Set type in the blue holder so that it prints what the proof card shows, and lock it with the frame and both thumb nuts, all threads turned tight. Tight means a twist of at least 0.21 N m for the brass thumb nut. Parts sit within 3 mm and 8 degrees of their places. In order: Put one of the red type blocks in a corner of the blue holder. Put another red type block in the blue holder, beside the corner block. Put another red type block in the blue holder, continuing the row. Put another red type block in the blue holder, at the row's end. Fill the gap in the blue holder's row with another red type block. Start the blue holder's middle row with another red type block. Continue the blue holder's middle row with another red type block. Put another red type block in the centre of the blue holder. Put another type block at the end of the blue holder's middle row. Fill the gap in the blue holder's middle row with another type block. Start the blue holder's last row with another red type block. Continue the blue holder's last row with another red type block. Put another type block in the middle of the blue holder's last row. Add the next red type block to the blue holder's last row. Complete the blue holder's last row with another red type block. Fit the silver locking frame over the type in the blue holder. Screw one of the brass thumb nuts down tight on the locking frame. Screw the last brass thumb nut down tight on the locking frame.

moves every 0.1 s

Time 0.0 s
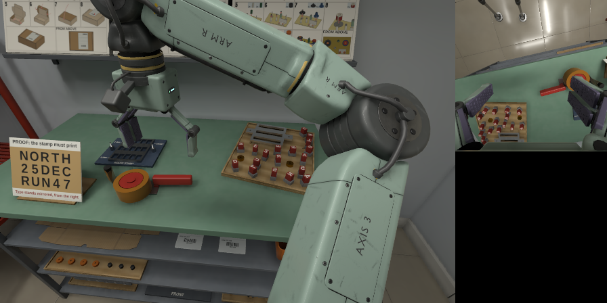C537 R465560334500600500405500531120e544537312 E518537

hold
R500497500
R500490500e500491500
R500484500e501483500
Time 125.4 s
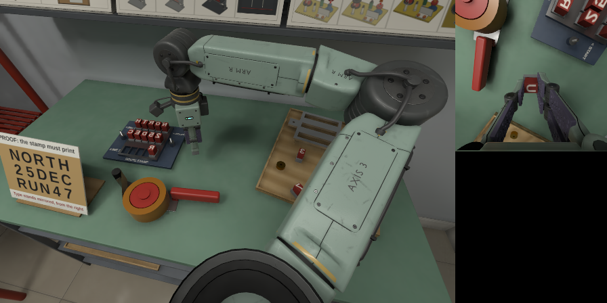C550 R470607352500600500483501599021e556548314 E512549

R433502515501518500500e443494537
R435501514501518500500
R438501514501517501500
R446502513501515501500
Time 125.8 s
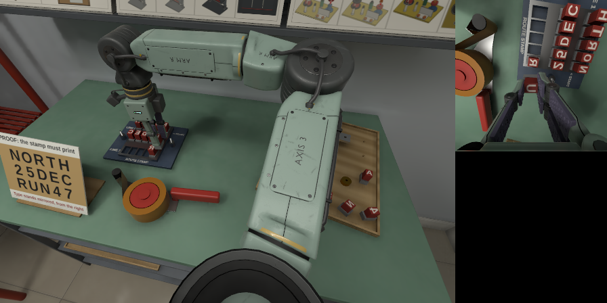C550 R443608357501600499508501600021e531546328 E512549

R458502510501512501500
R471503507501508501500
R485502505501504501500
hold
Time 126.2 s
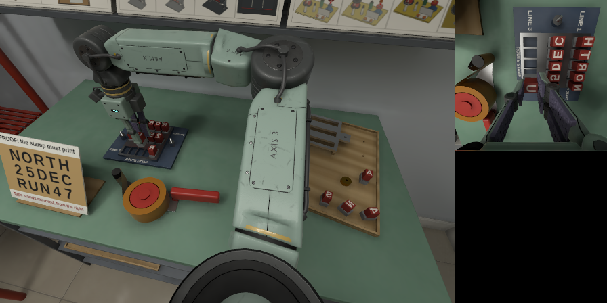C550 R432609360500600500518500598021e518547332 E512549

hold
hold
R501511500
R501521499
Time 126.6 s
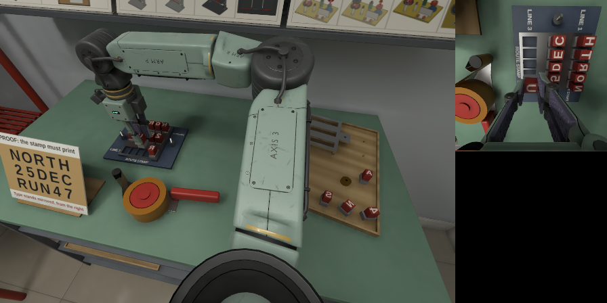C550 R433612360500600500518500598021e519547332 E512549

R501521499
R501514500
R500509499
R499507498
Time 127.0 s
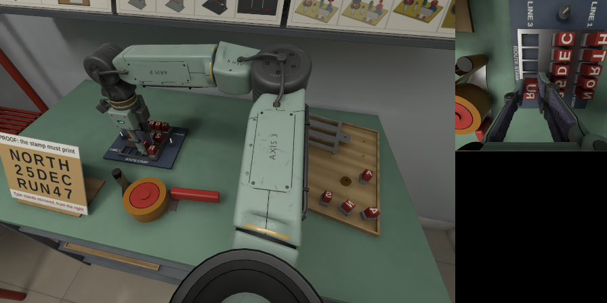C550 R433618359500600500518500598021e519550333 E512549

R499506499
R500506499
R500507500
R500508500
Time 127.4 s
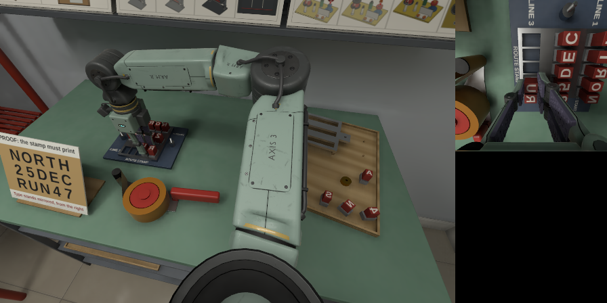C550 R433621359500600500518500598021e519551333 E512549

R500506500
hold
hold
R500501500500500500513
hold
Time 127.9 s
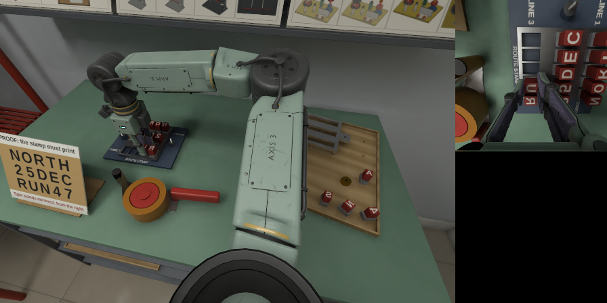C550 R433621359500600500518500598022e519552334 E512549

hold
hold
hold
hold
R500494500
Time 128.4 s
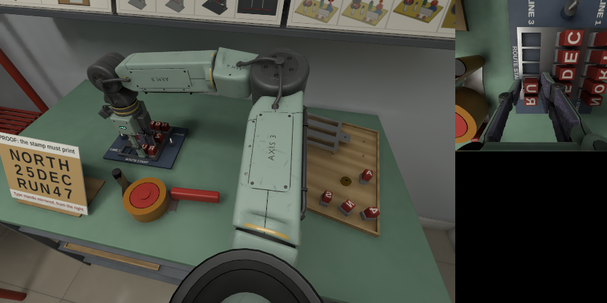C550 R433622359500600500518500598034e519552334 E512549

R500483500
R509475497500499500500
R524473493500496500500
R540479487500493500500e540504489
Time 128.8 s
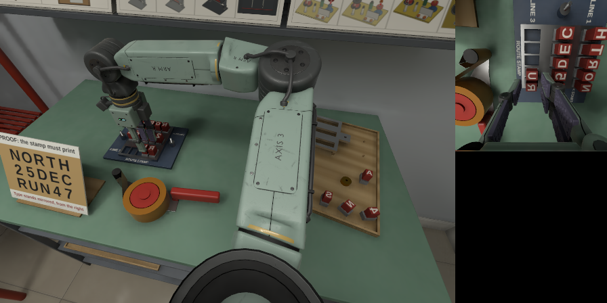C550 R437613358500600500516500599034e524548331 E512549

R553488482500492500500e553511484
R561497480499491500500
R562499480499490499500
R562500479499489499500
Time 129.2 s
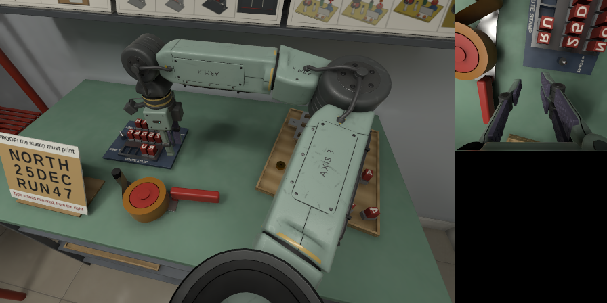C550 R461609350499600501503499600034e547551322 E512549

R562501479499489499500
R563501479499490499500
R564500478499490500500e548504448
R563500478499490500500
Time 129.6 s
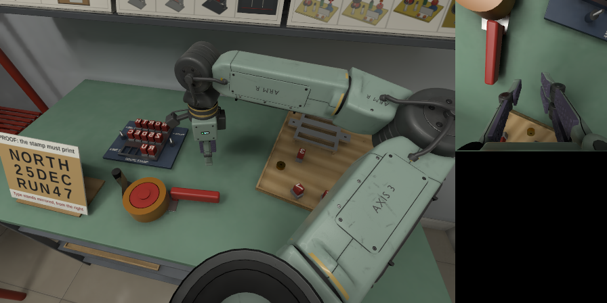C550 R487609341499600501488499599034e569553302 E512549

R562501479499490499500
R562501480499490499500
R563500480499490499500
R563500479499490499500
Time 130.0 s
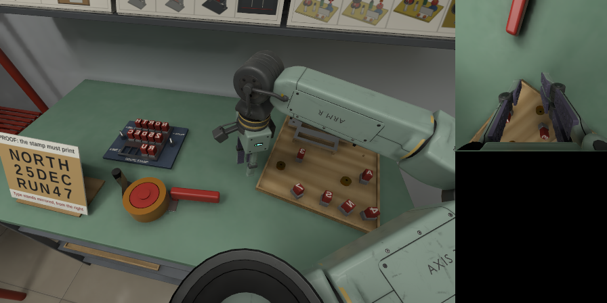C550 R513609332499600501474499596034e585560277 E512549

R563501478499489499500e518513435
R562501479499490499500e511504435
R562500479500490499500e504495434
R563500479500490500500e499499440
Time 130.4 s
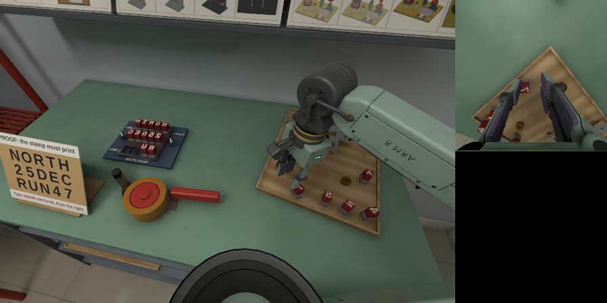C550 R539609324500600501460499591034e590563250 E512549

R564500479499490500500e495494443
R559501481499490499500e493494453
R556502482500491499500
R545505485500493499500
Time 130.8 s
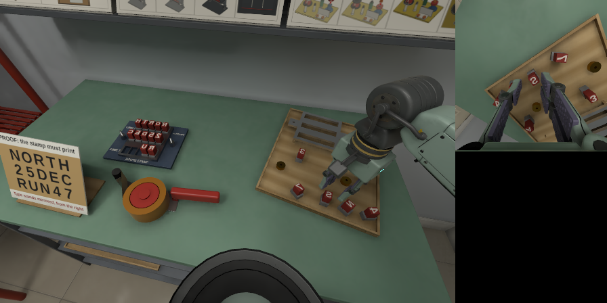C550 R565610315499600500447499585034e588563229 E512549

R533509489500495499500
R519508494500497499500
R507504498
hold
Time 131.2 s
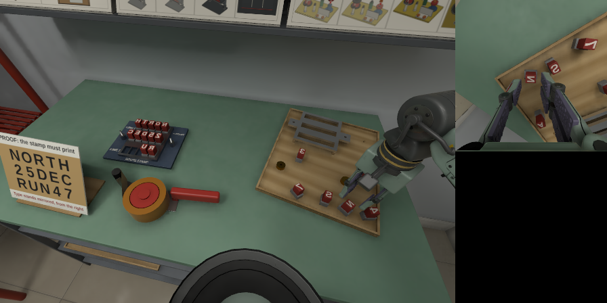C550 R574612312500600500443499582034e587566224 E512549

hold
hold
R500509500500501500500
R500517500500502500500
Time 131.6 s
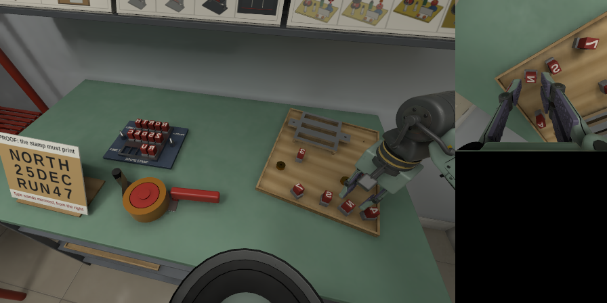C550 R574614312500600500443500582034e587567224 E512549

R500521500
R500519500
R500513500
R500509500
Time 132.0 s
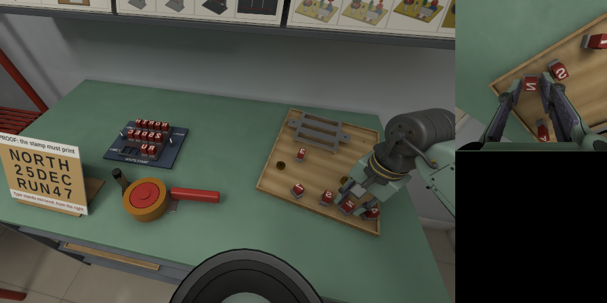C550 R574621312500600500444500583034e587571223 E512549

hold
R500501500
R500500500
hold
R500500500500500500483
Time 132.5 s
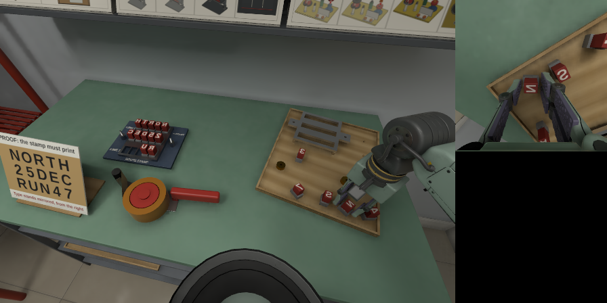C550 R574623312500600500444500583034e587571223 E512549

hold
hold
hold
hold
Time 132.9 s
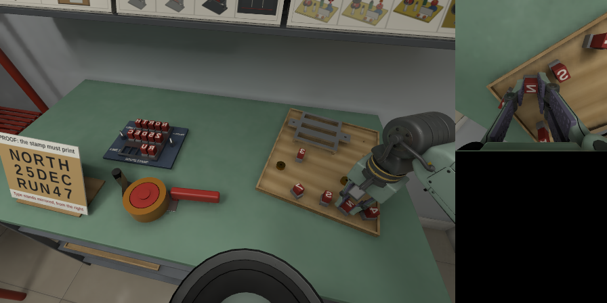C550 R574623312500600500444500583021e587571223 E512549

hold
R500498500500500500494
R500489500
R499477501
R493465503500501500500
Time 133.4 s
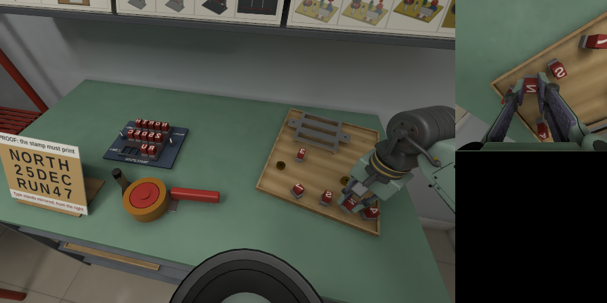C550 R574618312500600501444500583021e587569223 E512549

R483461506499503500500e498465510
R463473512499506500500e497458518
R444488519500508500500e499465530
R435498522500509500500e503481542
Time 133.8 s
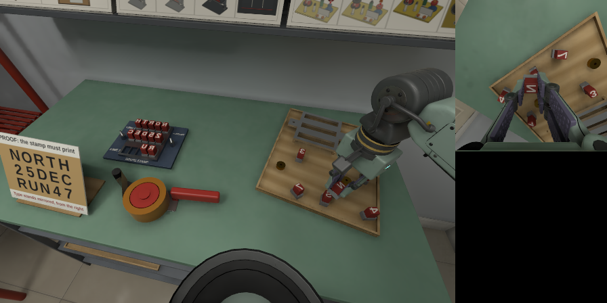C550 R560606317501600500451501587021e586554231 E512549

R432501522500510501500e504489549
R434502522500510501500
R433501522501510501500
R432501523501510501500e490488564
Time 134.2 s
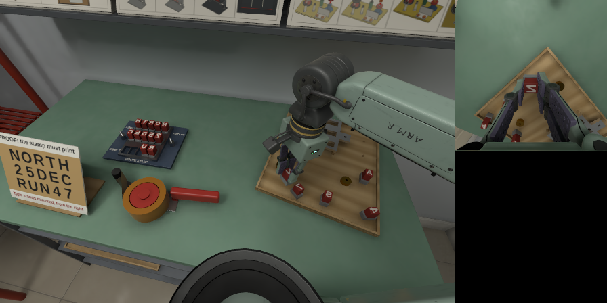C550 R531606327501600500464501593021e585546255 E512549

R434501522500510501500e490505570
R434501522500510501500e482503572
R432501523501510501500e474504573
R432501523501510501500e467503570
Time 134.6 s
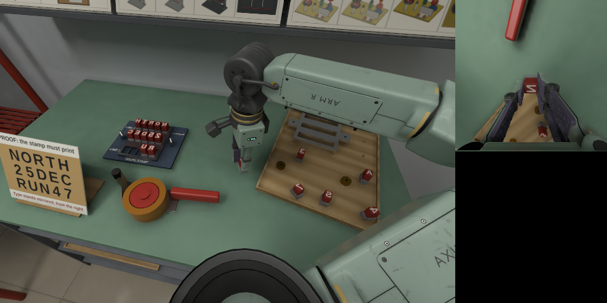C550 R503607336501600500478501598021e577546285 E512549

R432502523501510501500e460499565
R434501523501510501500e455504561
R432501522501510501500e450508558
R432502522500510501500e446503550
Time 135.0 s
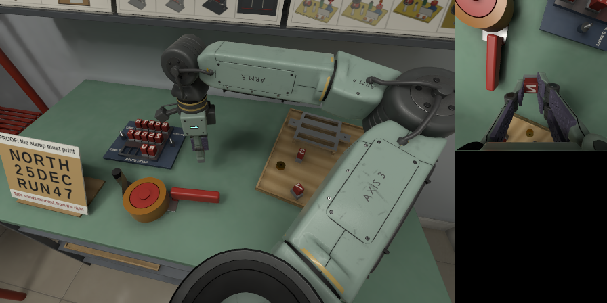C550 R475607345500600499493501600021e558548312 E512549

R434502523501510500500e441497542
R434501523501510500500
R434500523501510501500
R438501522501510501500
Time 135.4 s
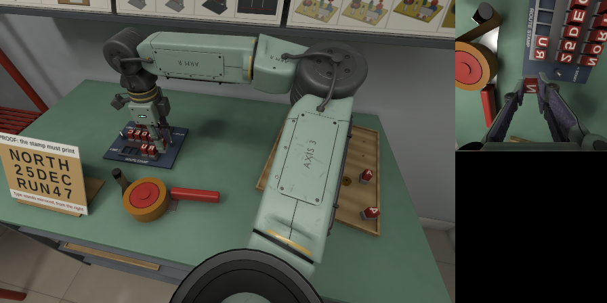C550 R446608354501600498508501600021e532547328 E512549

R447502519502508501500
R457502515502507501500
R470503511501505501500
R484502507
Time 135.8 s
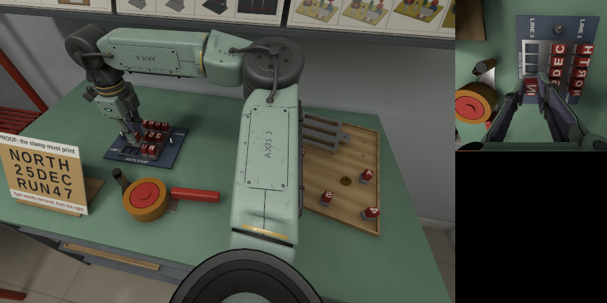C550 R428608360500600500518500598021e514548333 E512549

hold
hold
hold
R500511501
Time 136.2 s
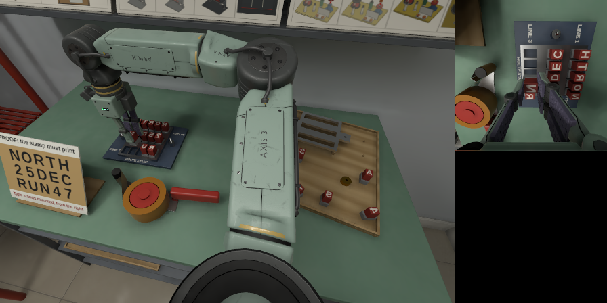C550 R427609361500600500518500598021e513548333 E512549

R500521500
R500522500
R500515500
R500509499
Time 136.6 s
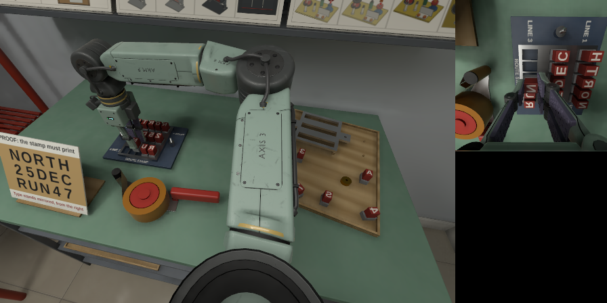C550 R426616361500600500518500598021e513552335 E512549

R500506498
R500506499
R500507499
R500508499
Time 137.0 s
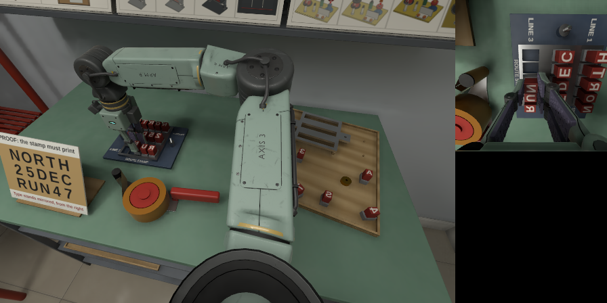C550 R426619360500600500518500598021e513553335 E512549

R500508500
R500505500
hold
hold
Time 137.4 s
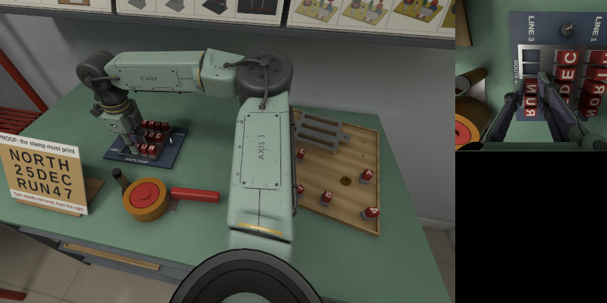C550 R426621360500600500518500598021e513554335 E512549

R500501500500500500513
hold
hold
hold
